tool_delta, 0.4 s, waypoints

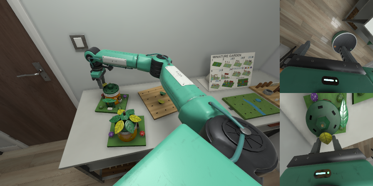R -256 436 563, 0 100 0, -9 0 -100, 40. L -583 283 -151, 0 100 0, 79 0 61, 110. Base. Head -38 42. Camera 596, 0 67 74, 100 0 0

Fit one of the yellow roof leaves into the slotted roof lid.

R500500506500500500489 L500500500 B500500500
